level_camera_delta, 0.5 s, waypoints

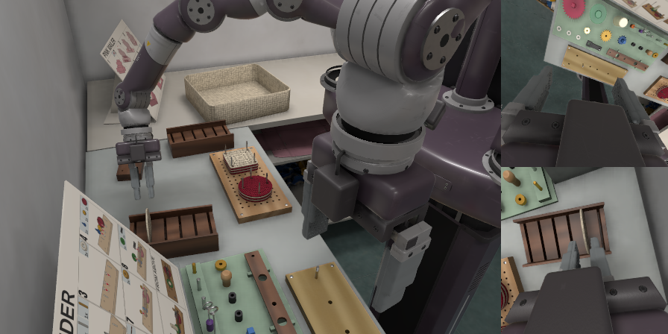R -244 584 719, 10 86 -50, -98 0 -21, 20. L 99 298 269, 0 100 0, -51 0 86, 94. Base. Camera 718, 0 58 82, 100 -1 0

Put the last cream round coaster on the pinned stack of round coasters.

R503551488500500500500 L499500500500500500500 B500500500
